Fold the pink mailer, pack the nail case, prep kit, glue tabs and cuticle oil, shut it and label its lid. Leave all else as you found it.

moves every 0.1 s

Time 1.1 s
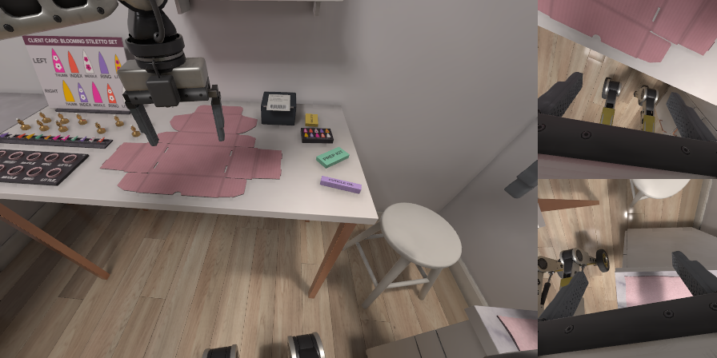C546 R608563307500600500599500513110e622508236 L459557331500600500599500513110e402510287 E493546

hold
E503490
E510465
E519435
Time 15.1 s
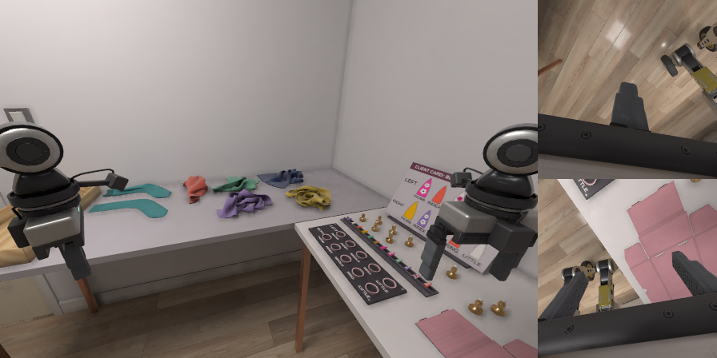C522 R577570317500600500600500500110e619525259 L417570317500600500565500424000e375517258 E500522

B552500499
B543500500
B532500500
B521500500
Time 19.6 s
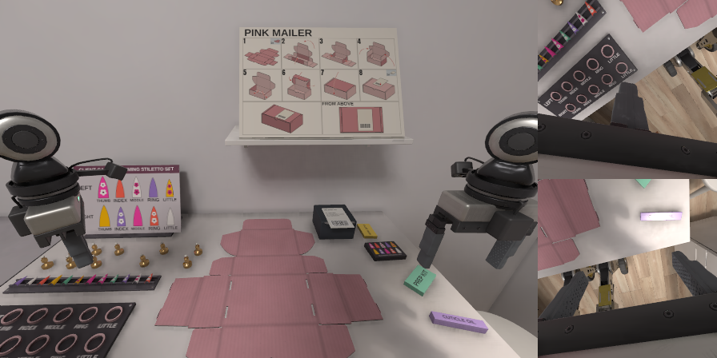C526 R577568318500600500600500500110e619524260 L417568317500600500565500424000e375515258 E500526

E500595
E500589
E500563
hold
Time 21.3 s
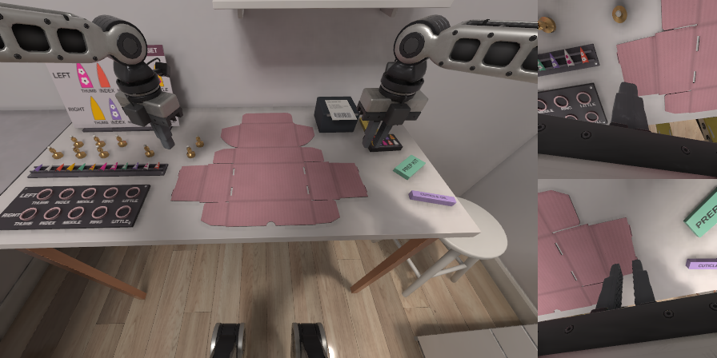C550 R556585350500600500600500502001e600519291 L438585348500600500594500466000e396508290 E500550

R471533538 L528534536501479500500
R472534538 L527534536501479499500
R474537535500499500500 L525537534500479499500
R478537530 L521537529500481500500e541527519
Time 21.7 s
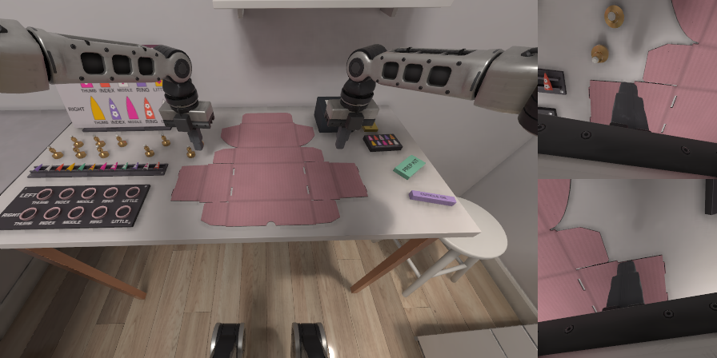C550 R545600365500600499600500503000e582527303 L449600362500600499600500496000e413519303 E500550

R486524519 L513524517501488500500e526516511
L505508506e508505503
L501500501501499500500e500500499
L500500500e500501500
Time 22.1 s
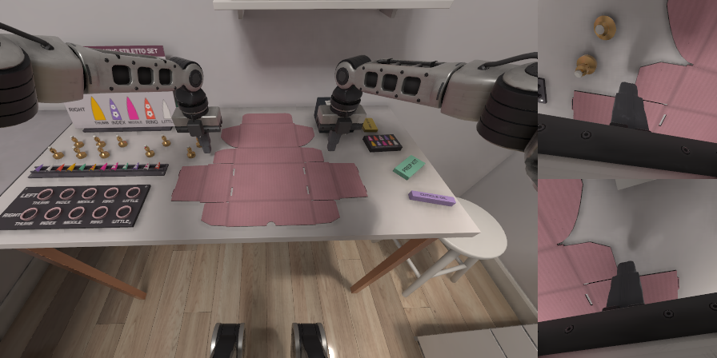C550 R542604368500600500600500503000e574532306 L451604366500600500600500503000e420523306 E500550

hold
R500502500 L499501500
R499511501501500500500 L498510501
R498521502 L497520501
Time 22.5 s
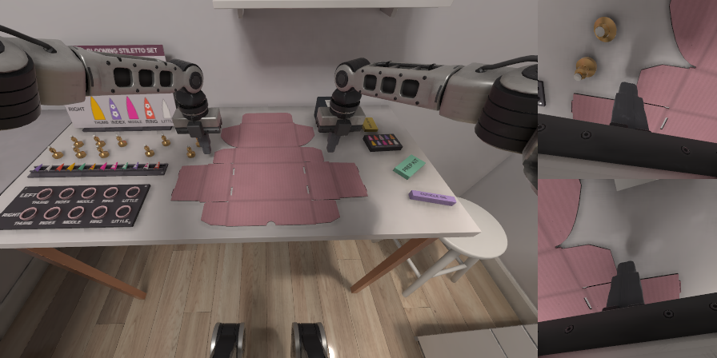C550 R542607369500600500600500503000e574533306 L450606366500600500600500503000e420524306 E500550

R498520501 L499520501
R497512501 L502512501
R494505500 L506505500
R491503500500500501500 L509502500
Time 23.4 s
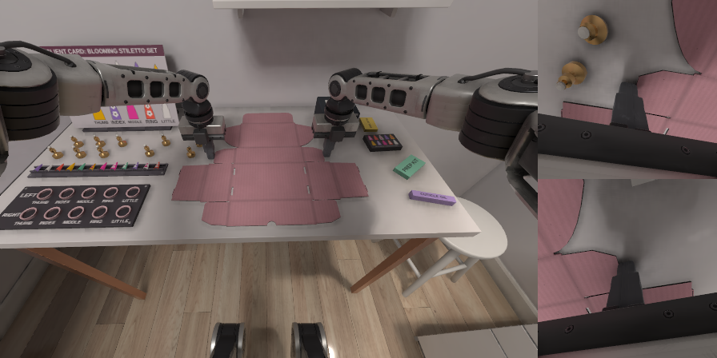C550 R540611369501600501600499503000e571536306 L452611366499600500600501503000e422528307 E500550

R493494500 L504493500
R493489499 L505489500
R492486499 L507486500
R490484500 L509484500
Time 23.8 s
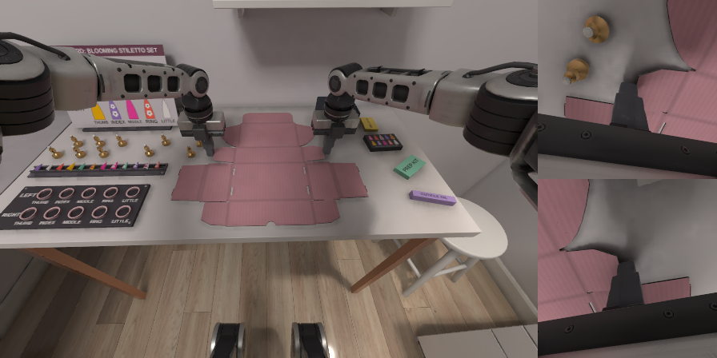C550 R539607369501600501600499503000e571534306 L452607366499600500600501503000e422526306 E500550

R487484499e497487501 L512484500
R488486499e497488501 L512486500
R500495500e504498499 L500495499
R514508500e510505497 L486508499e490502497
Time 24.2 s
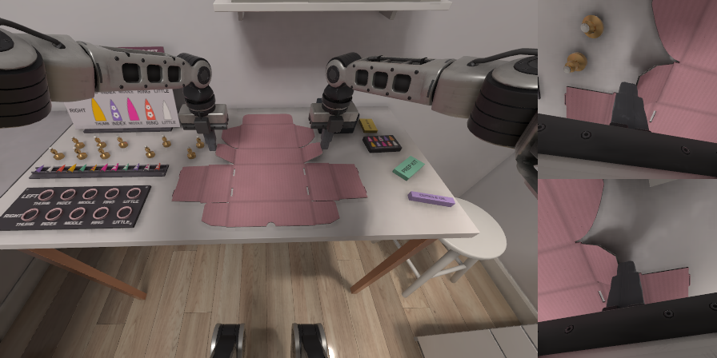C550 R537602369501600501600499503000e571531307 L454602366499600500600501503000e422523306 E500550

R515520500 L484520499
R507524500 L492524500
R501520500 L498521499
R500507501
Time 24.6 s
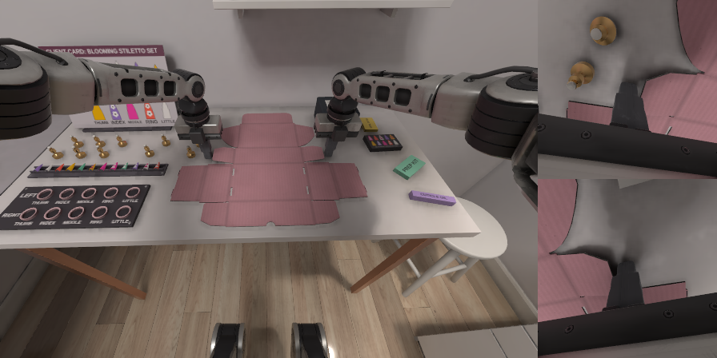C550 R541611369500600500600500503000e572536306 L450611366500600500600500503000e421528306 E500550

L500500500500500500500
hold
L500500500
R500500500 L501500500
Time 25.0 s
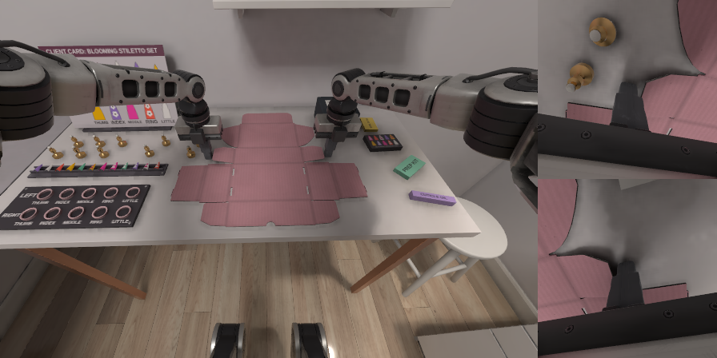C550 R541611369500600501600500503000e572536306 L450611366500600500600500503000e421528306 E500550

R496500499 L505499500
R491499498499501500500 L509499500
R490494498 L509494500
R493488499 L508488500
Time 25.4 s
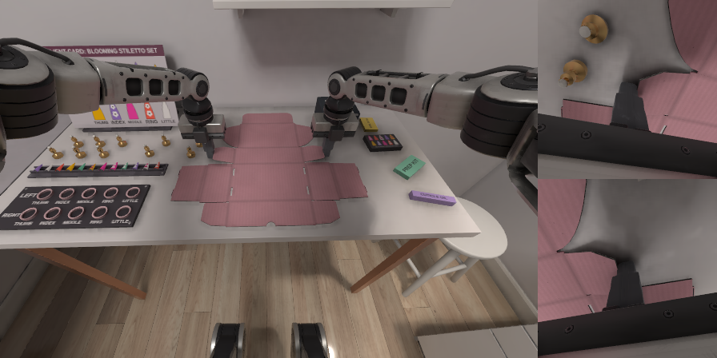C550 R539609368500600500600500502000e571535306 L453609366499600500600501503000e422528306 E500550

R489482499 L512482500
R485480499 L515480500
R480482499 L520482500
R476485500 L523485500e514491503
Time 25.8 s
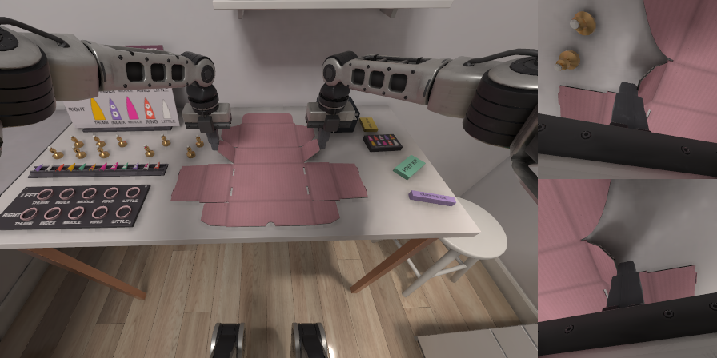C550 R533601368500600500600500502000e570532307 L459601366500600500600500503000e424524307 E500550

R473491500 L527492500e518494503
R472497500500500501500 L527497501500500499500
R473499499500500505500 L527499501500500495500
R474501499500500509500 L525501501500500491500
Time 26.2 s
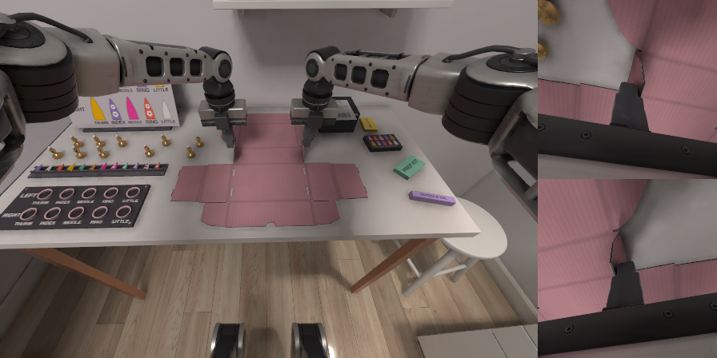C550 R522600368496600500600504502000e563531308 L470600366504600500600496503000e431523308 E500550

R475506500500500512500e498507500 L525506501501500488500
R476512500500500512500e497509500 L525511501501500488500
R479519500500500509500 L521518501500500491500
R485520499500500506500 L515520500500500494500
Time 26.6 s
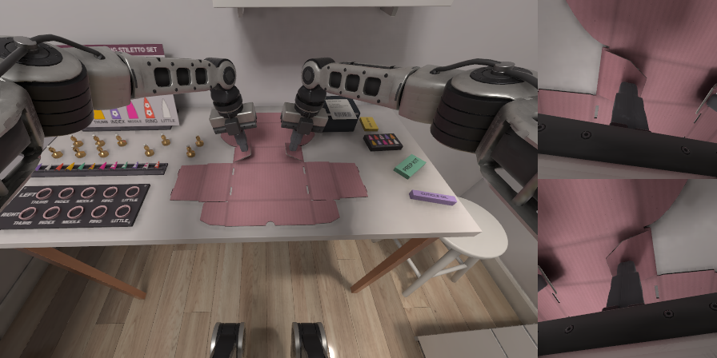C550 R513605368481598499598519502000e561535308 L479604366519598500598481503000e432528308 E500550

R498504499500500502500 L502504499500500498500e499499500
R512483500500500497500 L487484500500500503500
R524477501501500492500 L476477500500500508500
R530485501500500489500 L471485499500500511500
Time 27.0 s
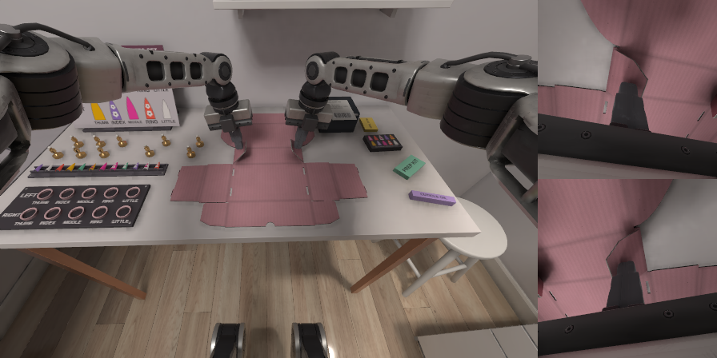C550 R517601368485599500599515502000e563533308 L475601366515599500599485503000e430525308 E500550

R531495501500500488500 L469495500500500512500
R529502501500500489500 L471502500499500511500
R518504500500500493500 L482504499499500507500
hold
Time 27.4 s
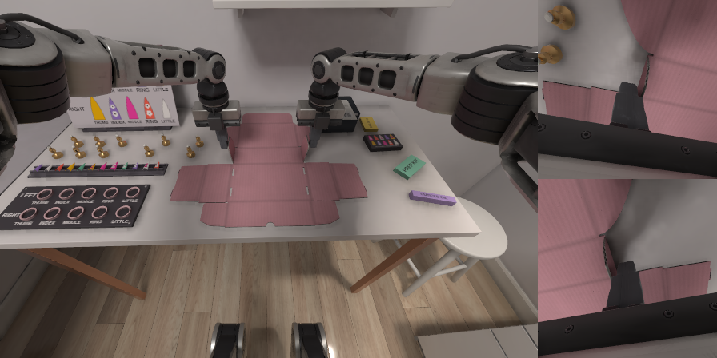C550 R528600368500600500600500502000e566531308 L464600366500600499600500503000e428523307 E500550

L499500500
hold
hold
hold
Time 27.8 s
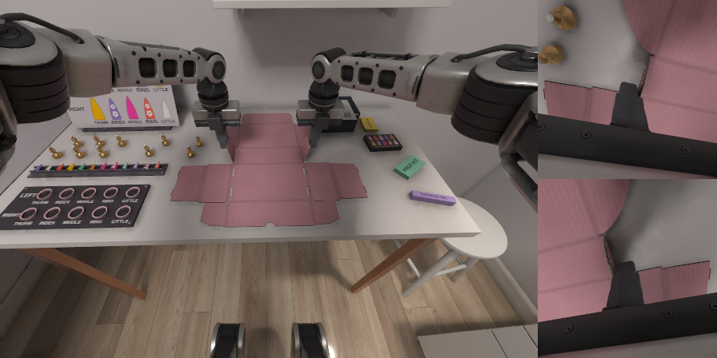C550 R528600368500600500600500502000e566531308 L464600366500600499600500503000e428523307 E500550

R498500486500511500500 L504501479501494500510e485485495
R495500472500523500500 L508501457501487500518e475475492
R493499468500529500500 L513500448500484500500
R489501473500530500500e512491497 L520501451500483500510e487487494
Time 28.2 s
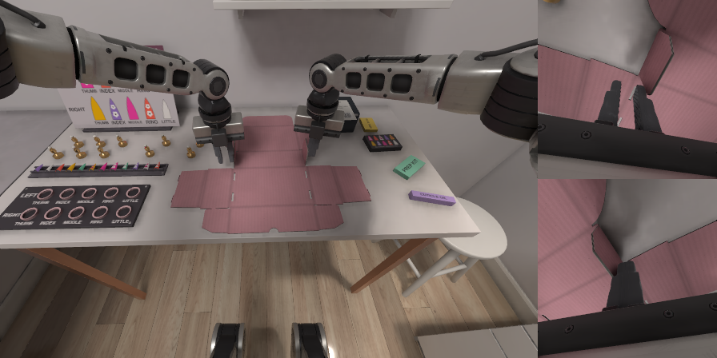C550 R526600358500600500596500471000e573528306 L468601350499600501598500521028e421516305 E500550

R486503483499531500500e500495500 L524503453500483500500
R483503490499531500500e492497502 L526502453500483499510
R481503494500531501500 L526502453499483499500
R480503494500532500500 L527503455499483500506
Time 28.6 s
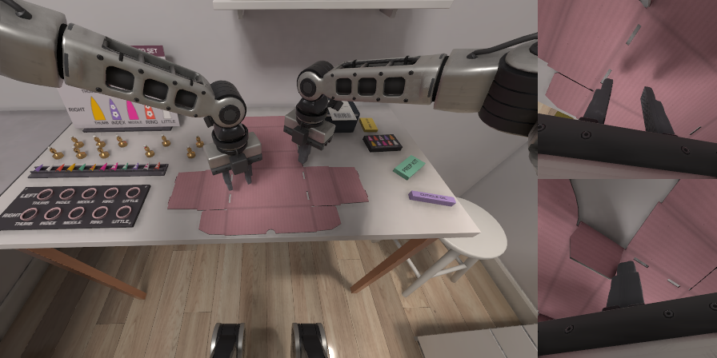C550 R518602353500600500573500431000e571527307 L479602330500600501590500544044e421511304 E500550

R480504495499532500500 L530504458500484499500
R479504496497531499500 L534505463501485498500
R479506497495530498500 L540507470501486497500
R478508498493530498500e470507504 L545509475502486497500
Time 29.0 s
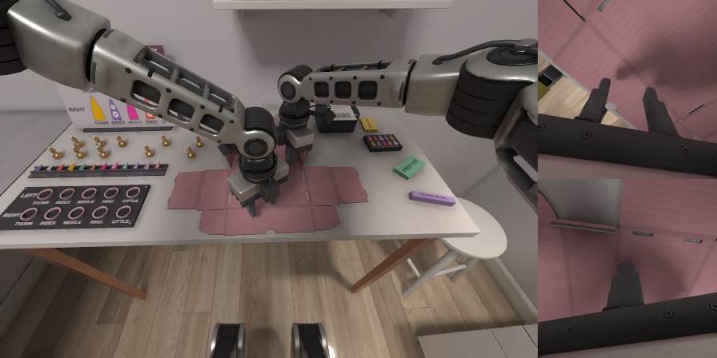C550 R509604351501600494535494407000e563529308 L495604315502600503578497562044e432509306 E500550

R478508498493530498500 L547510477503487496500
R479507498493528498500 L544509479503488496500e542503500
R487504499495518498500 L528505487501492497500
R495502500 L510502496
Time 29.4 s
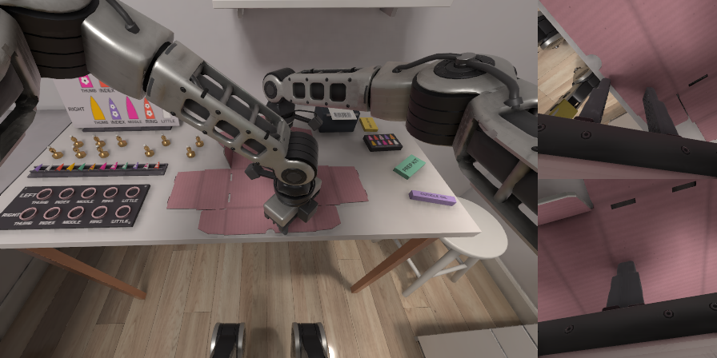C550 R502606351501599485503485401000e551532309 L509607308506600506569491572044e447510306 E500550

hold
R500500500 L499500500500500500500
hold
hold
hold
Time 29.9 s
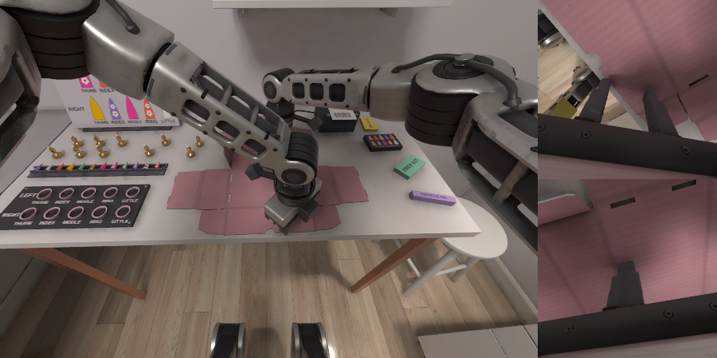C550 R502606351501599486503486401000e551532309 L509607308506600506569491572044e447510306 E500550

R499508491501499500500 L500505494500499500500
R497516484 L500509489500498500500
R498521486500499500500 L500509492
R500519494 L500506501
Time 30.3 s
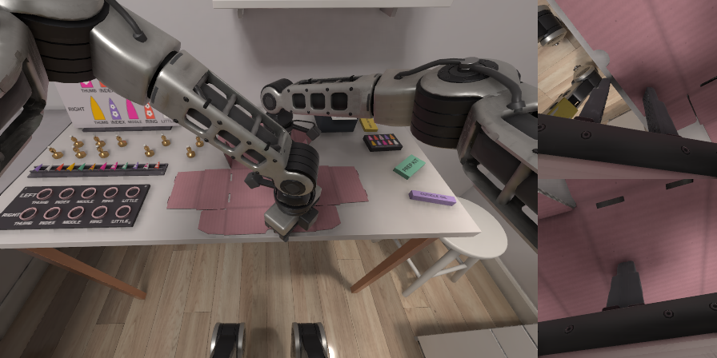C550 R502610347501599487504487401000e553533309 L509610305506600506567491573044e449511307 E500550

R500520493 L500503509
R500522491 L499501515
L499501514
hold
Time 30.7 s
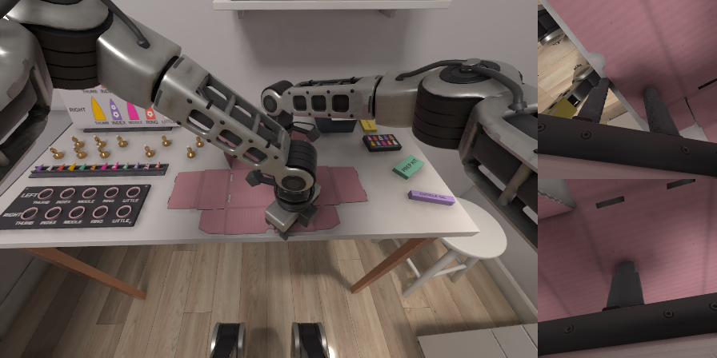C550 R502610348500599490504490401000e554534310 L509610307506600505567493574046e448513308 E500550

hold
L498501513
L498500514
L498498514
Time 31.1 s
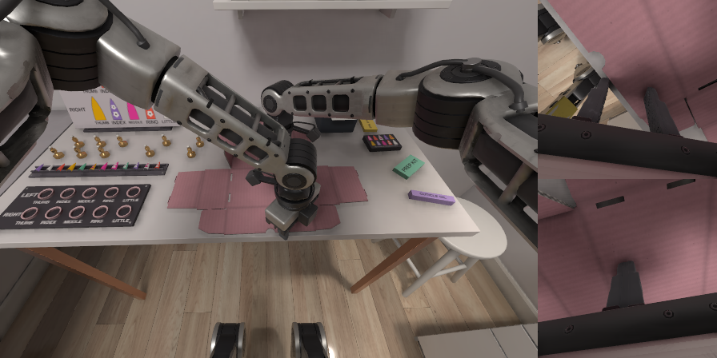C550 R502610348500599490504490401000e554534310 L509610307506600503567494574047e448513308 E500550

L498497514
L498494515
L498492515
L498491515504501500507
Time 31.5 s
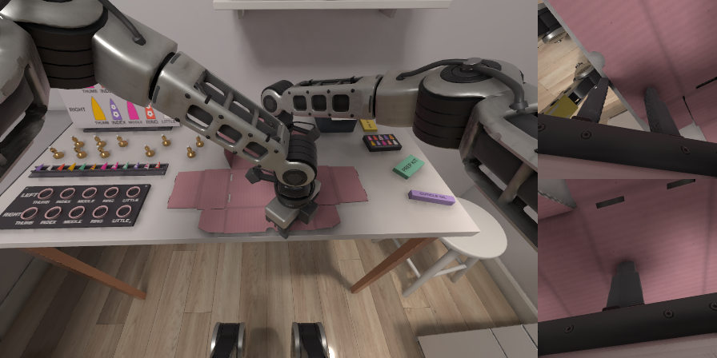C550 R502610348500599490504490401000e554534310 L509608308506600503567494574047e447513308 E500550

L498490516
L498489517
L498487518
L498486520e497488497
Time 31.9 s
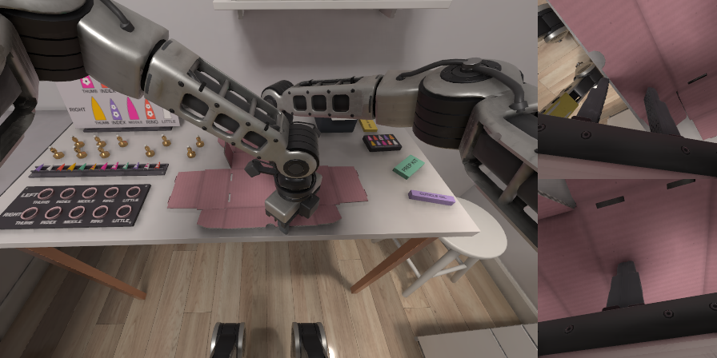C550 R502610348500599490504490401000e554534310 L509605308506600503566494574047e446510307 E500550

L498486522
L498487523
L497490520505501500490
L493500503508501502500
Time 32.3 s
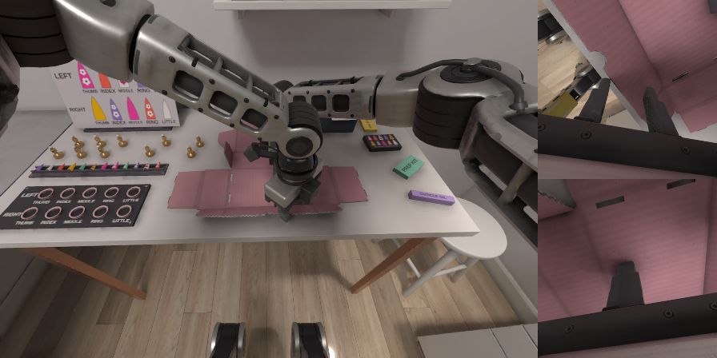C550 R502610348500600490504490401000e554534310 L509598312505600504567494574040e444507307 E500550

L491511484511501503460
L487517469512501504500
L490514470511500503500e527486491
L493508478506500502500
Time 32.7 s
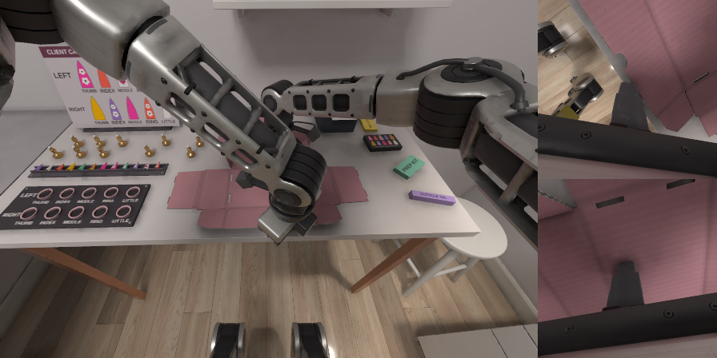C550 R502610348500599489504489401000e554533310 L505603301500598519567486573000e452501303 E500550

hold
L499501501
hold
L500503502
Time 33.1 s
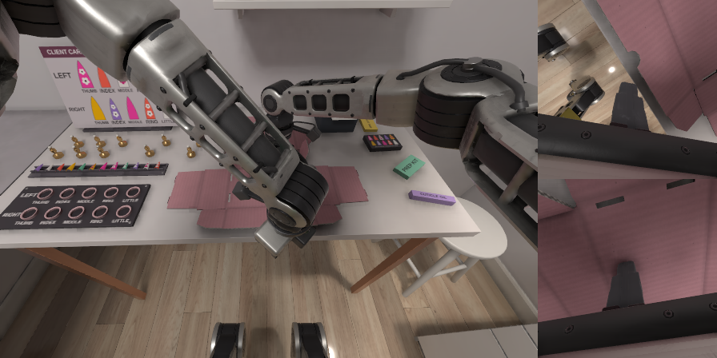C550 R502610348500599489504489401000e554533310 L504603299499598521567485572000e454500303 E500550

L500512507e496517507
L499521512500500501500e491532513
L498514515504500501500e491527510
L499499516509500501500e493513505
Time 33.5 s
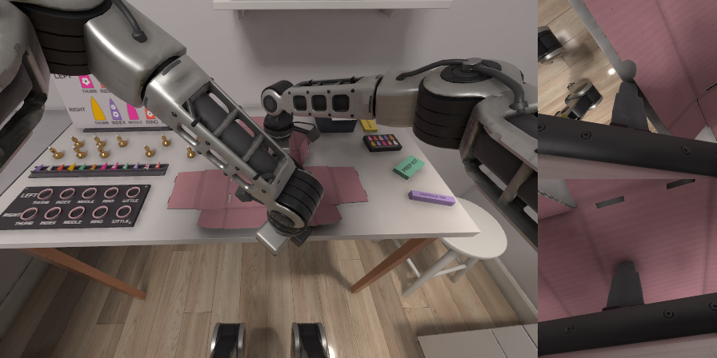C550 R502610348500599489504489401000e554533309 L503609302498597523567484572000e451509306 E500550

L500487515510500500500e493504502
L500483519510500500500e490502502
L500484522508500500500e488504502
L500487524507500500500e488506502
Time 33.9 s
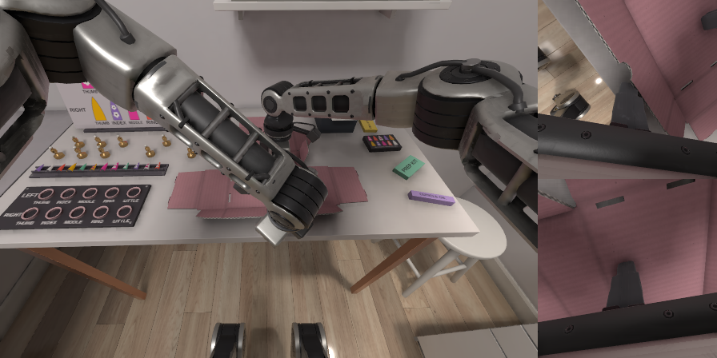C550 R502610348500599490504490401000e554534310 L503602308498593536568475569000e447511307 E500550

L499489526506500500500e487507502
L499491527505500500500e490503501
L498494529506500500500e495501500
L498498531507500500500e495506501
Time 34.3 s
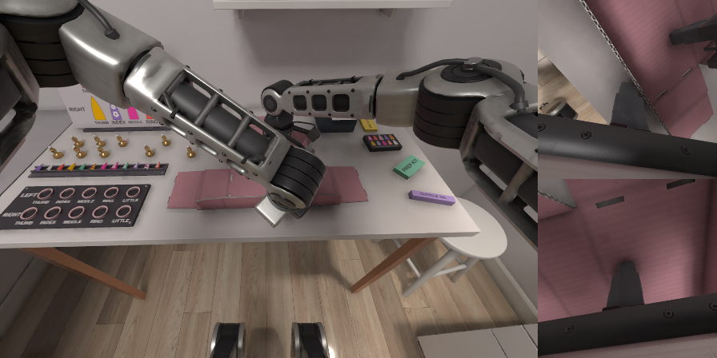C550 R502610348500599490504490401000e554533310 L503598317498590543568470567000e443512308 E500550

L498504530507500501500e495516503
L498510529507500501500e494523504
L499515526507500500500e493527504
L499518522505500500500e495528502
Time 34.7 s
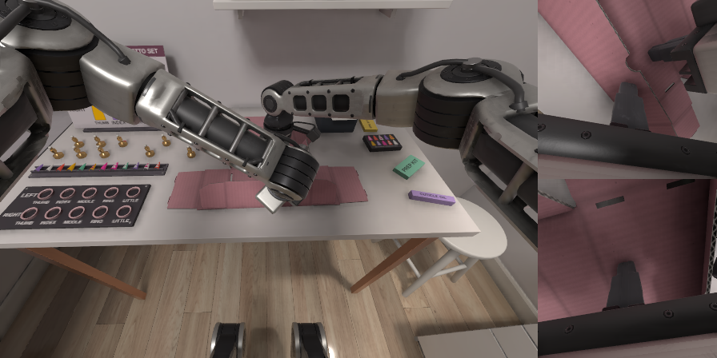C550 R502610348500599490504490401000e554534310 L502601328497585552568464563000e441521309 E500550

Re497509499 L499518516503500500500e497523502
L499514510500500500500e496518501
L499504503494500500500
L500493494489500500500
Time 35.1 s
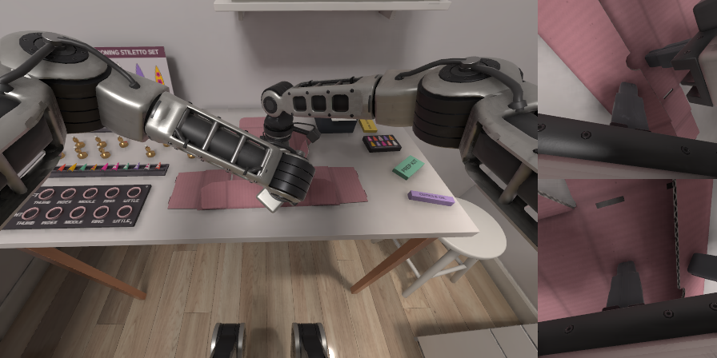C550 R502610348500599490504490401000e554533310 L502604331497585553568463563000e439527310 E500550

L501486482483500499500
L501482471480500499500
L501489468480500499500
L502498469482500499500e495500500
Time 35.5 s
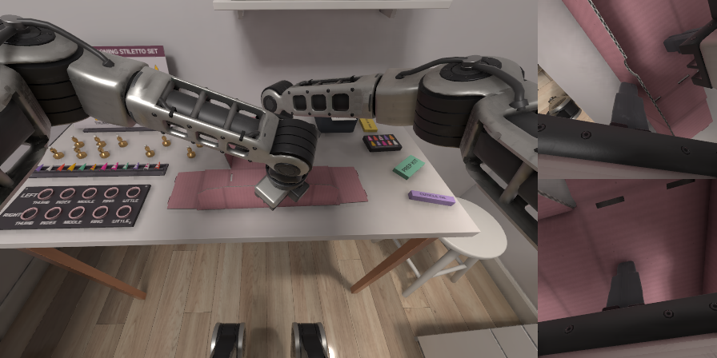C550 R502610348500599490504490401000e554533310 L503597320498595530568480571000e435525309 E500550

L502505473486500499500
L501508479489500499500
L500507488
hold
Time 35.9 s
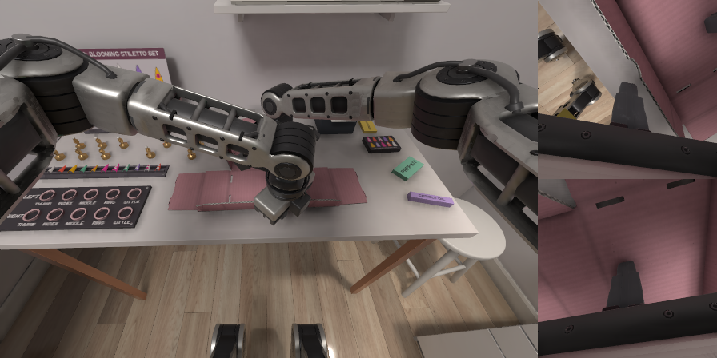C550 R502612348500599489504489401000e553534310 L503601310499599514568490573000e434528309 E500550

L501501501499500500500
hold
hold
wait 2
L499501502
